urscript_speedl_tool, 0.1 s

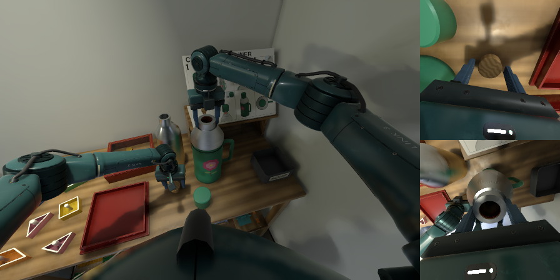R -12 358 455, 1 100 0, 97 -1 26, 63. L -154 636 356, 1 100 0, -100 1 -7, 64. Base. Camera 678, 0 71 71, 100 0 0

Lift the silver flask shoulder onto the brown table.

speedl(in_tool([-0.001, 0.000, -0.097, 0.00, 0.00, 0.00]), a=5) # right
rq_move(139) # right
speedl(in_tool([0.000, 0.000, 0.000, 0.00, 0.00, 0.00]), a=5) # left
rq_move(88) # left
set_base([0.000, 0.000, 0.00])
